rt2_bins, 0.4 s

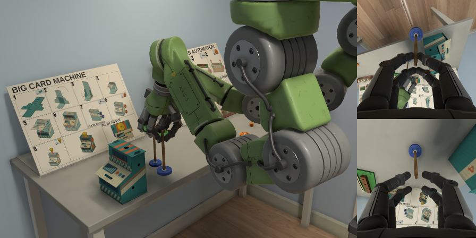R 664 -4 931, 32 14 -94, -33 94 3, 22, tips 18 -19 147, 18 19 147, -18 19 147, -18 -19 147. L 476 110 1009, 32 -12 -94, 34 94 0, 3, tips 19 7 147, 18 -12 147, -18 -7 146, -18 5 146. Base. Camera -249 721 1426, 68 -64 -37, -69 -72 -3

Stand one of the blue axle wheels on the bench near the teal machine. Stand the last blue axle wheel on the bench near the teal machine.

0 128 128 142 128 128 128 210 128 128 128 128 128 128 128 128 128 128 128 128 128 128 128 128 128 128 255 128 128 128 128 128 128 128 128 128 128 128 128 128 128 128
